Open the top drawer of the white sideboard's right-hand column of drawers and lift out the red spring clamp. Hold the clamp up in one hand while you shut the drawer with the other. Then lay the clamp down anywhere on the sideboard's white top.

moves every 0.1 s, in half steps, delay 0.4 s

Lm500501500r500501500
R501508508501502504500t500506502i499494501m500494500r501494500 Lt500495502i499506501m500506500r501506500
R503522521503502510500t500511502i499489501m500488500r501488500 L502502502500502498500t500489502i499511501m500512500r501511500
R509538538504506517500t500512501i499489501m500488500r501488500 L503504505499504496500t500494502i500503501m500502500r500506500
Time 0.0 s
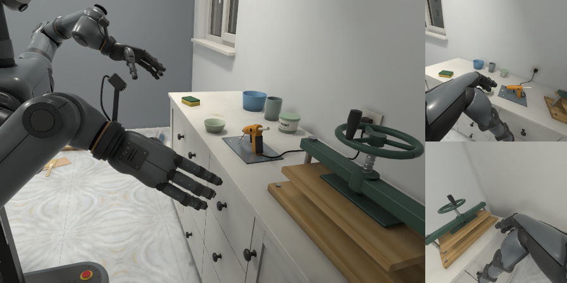C524 R492565365555560558570504429096t517487622i529606624m506607625r482607621e390591314 L449547491563566459443504418096t517513622i529394623m506393625r482393621e340530549

R512556556507508525500t500512500i499488500m500488500r501489500 L505506507499504496500t500481503i499509502m500506500r501506500
R513568570510510530500t500510500i499489500m500489500r501489500 L505506507499506494500t500497500i500503500r500503500
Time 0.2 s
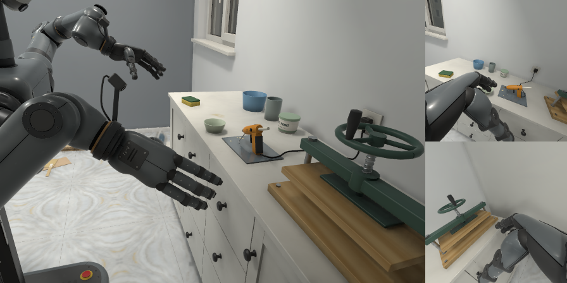C524 R492566365554561558570506429096t517488622i529604624m506606625r482605621e390591314 L449547491563566459443504418096t517512622i529396624m506395625r482395621e340530549

R512572576512514532500t500503500i500498500m500498500r501494500 L507508507499506494500t500490501i500507500
R512572576514516530500t500516500i499492500m500494500r500496500 L507508509497508492500t501481499i499511500m500507500
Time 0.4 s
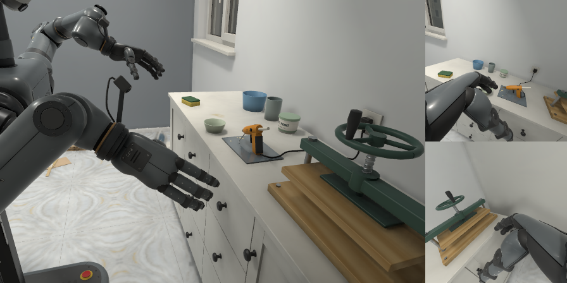C524 R493569367553562558569509428086t517495624i528597625m506598625r483598621e391590314 L449547491563566459442505418087t517505624i528403625m506401625r483401621e339531549

R512574576516518528500t500501500i500500499m500499500r500498500e585476512 L509508509497510492500t500505499i500497499m500501500
R509572578519520525500t500511500i499493500m500495500e582496523 L511510512497510490500t500498499i500502500m500503500
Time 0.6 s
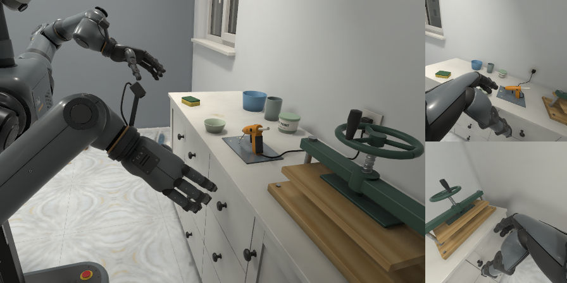C524 R494577376547566559564521426069t517504624i527588625m506590625r484590621e400585312 L450548492564564457440506420075t517496626i528407626m506404625r483404621e338533550

R510570576521522523500t500496500i500501500m500499500e576514533 L513512512499510490500t499514498i501493499m500497500
R508568574523522521500e565532541 L511512510500510488500
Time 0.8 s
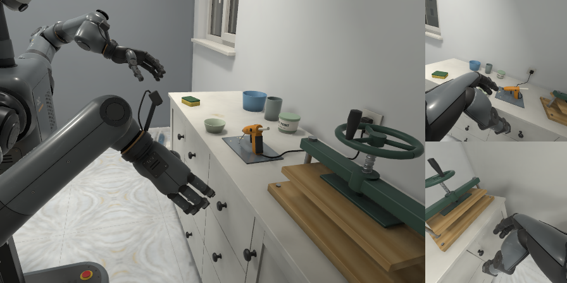C524 R495585385543568559556531423064t517507624i527587625m506588625r484587621e410580311 L450549493564562455438507422067t517491626i527410626m506406625r483405621e336536550

R506566572524522519500e552548548 L511512510500510488500t500508499
R505564569524522515500e537556552 L511512510500510488500
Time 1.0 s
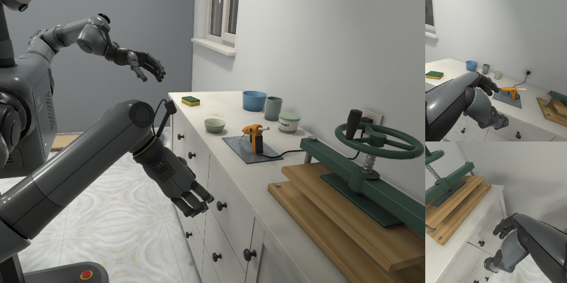C524 R496593393541568561547541422057t517511624i527584624m506586625r484585621e419579314 L452550494565559452436508424069t517493625i528409625m506407625r483405621e334539550

R505560565526524514500 L511512510500510488500
R505556563527524512500 L511512510500510488500
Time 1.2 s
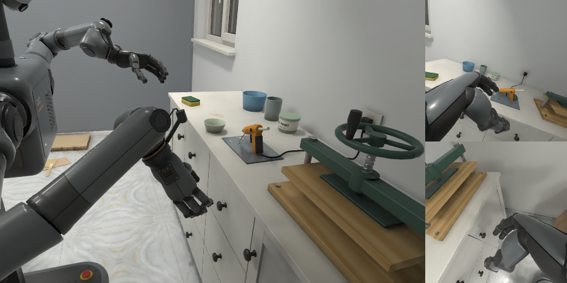C524 R497601401541566563536551422057t517511624i527584625m506585625r484585621e426582318 L453551495565556449433511426075t517498624i528407625m506406625r483405621e333541550

R504554559527524512500 L513512510502510488500
R503554555527524510500 L513512510502510488500
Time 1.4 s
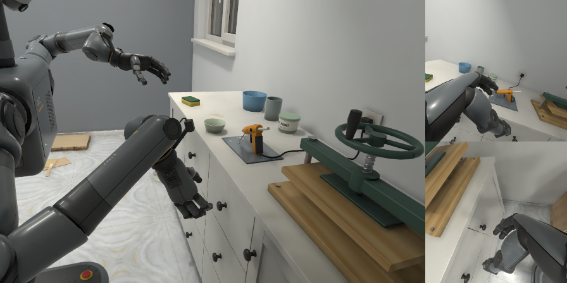C524 R498607408543563565526560425060t517509624i527584625m506585625r484585621e430588324 L454552496566553447431514429079t517501624i528406625m506405625r483405621e331543550

R503550553527524506500 L511514508502508488500
R503548549527524506500e480552540 L511512506502508488500
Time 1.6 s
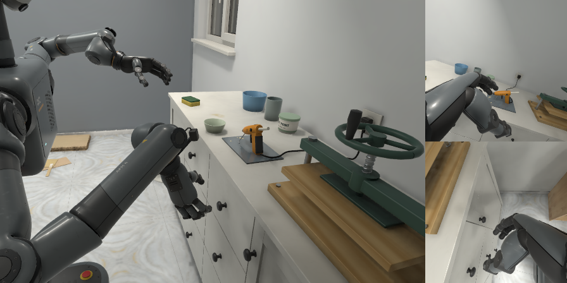C524 R499613415546558567517568429060t517509624i527584625m506585625r484585621e432594329 L455554497566550444429517432080t517501624i528405625m506405625r483405621e330545550

R504546545530524504500 L513512506504510488500
R502546545530524504500 L513514506504510488500
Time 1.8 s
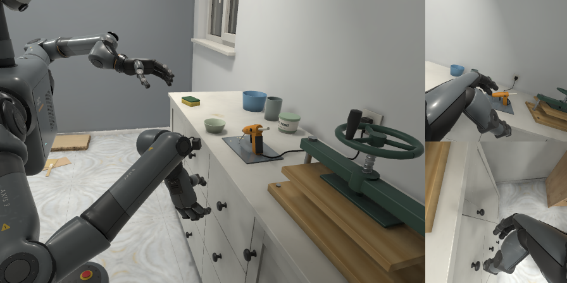C524 R500619422550553568508576435060t517509624i527584625m506585625r484585621e432600334 L457555498566548442427521435080t517501624i528405625m506405625r483405621e329546550

R502544541530522504500 L514514504506508489500
R503540539530520502500 L514514504506508489500
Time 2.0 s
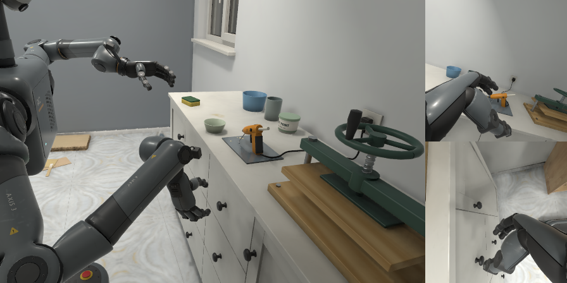C524 R500624427555547569501582443060t517509624i527584625m506585625r484585621e431605338 L458556498566545440426525437080t517501624i528405625m506405625r483405621e329546550

R503542537530520500500 L514514504506508489500
R503540535532520500500 L514514504508508489500
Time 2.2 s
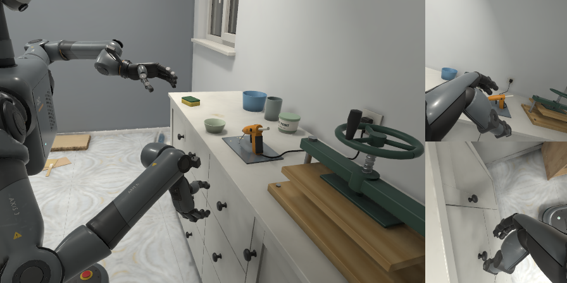C524 R501629432561540568494588453060t517509624i527584625m506585625r484585621e428610342 L460558499566543438425529441080t517501624i528405625m506405625r483405621e330546550

R502538533532520500500 L514514502508508489500
R502538531532518500500 L512516502507506491500
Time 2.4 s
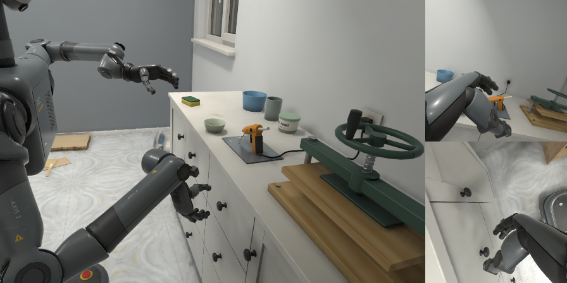C524 R502633436565533568490593464060t517509624i527584625m506585625r484585621e424614345 L461559499566542437425534444080t517501624i528405625m506405625r483405621e331546550

R502536529534518501500 L512514500509506491500
R502536527535516499500 L512512500509506493500
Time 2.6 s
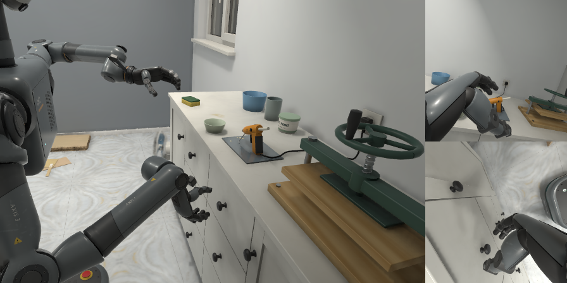C524 R502637440571525566488596476060t517509624i527584625m506585625r484585621e420617348 L463561499565541436424538447080t517501624i528405625m506405625r483405621e332546551

R503536525535516499500 L510510499507504495500
R503534523533514498500 L506510499507502495500e510520503
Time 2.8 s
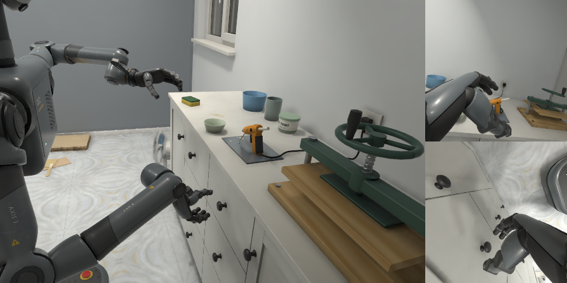C524 R503641444575518564486598489060t517509624i527584625m506585625r484585621e416620351 L464562499565540436424543450080t517501624i528405625m506405625r483405621e334548552

R503530519531512498500 L506508499506502497500e503520505
R502524514527510498500 L504506501505502497500
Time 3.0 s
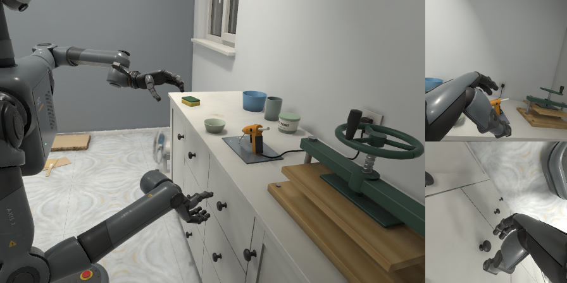C524 R503644447579509560486599503060t517509624i527584625m506585625r484585621e411623354 L466564499565541435425547454080t517501624i528405625m506405625r483405621e336550553

R503518510518506498500 L504504501504502499500
R501510504510502499500 L502502498502502498500
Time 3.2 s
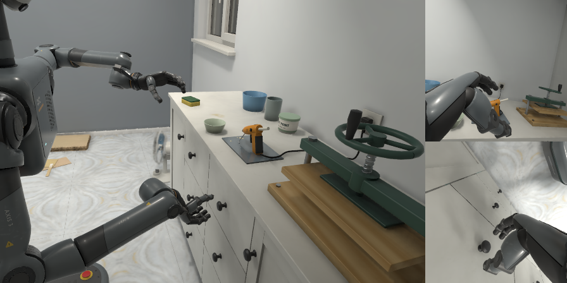C524 R504648449582502557487598516060t517509624i527584625m506585625r484585621e408625357 L466565499565541436425549456080t517501624i528405625m506405625r483405621e336552553

hold
L500500500500500500500
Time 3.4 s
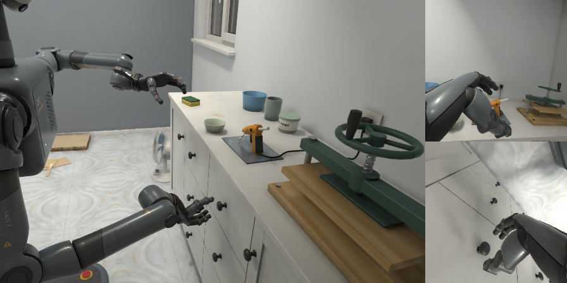C524 R504650451584497554488596524060t517509624i527584625m506585625r484585621e406625358 L467565499565542436425550457080t517501624i528405625m506405625r483405621e337553553

R500498502500500500500
hold
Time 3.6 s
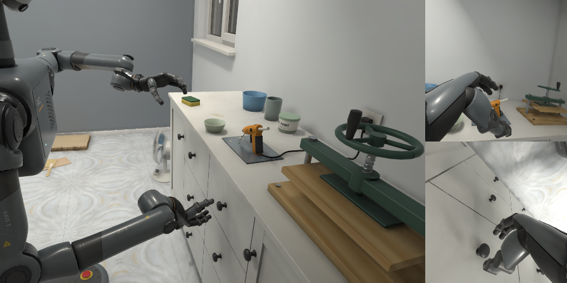C524 R505651452585493552489595531060t517509624i527584625m506585625r484585621e405626359 L467566499565542436425552458080t517501624i528405625m506405625r483405621e338553553

hold
hold
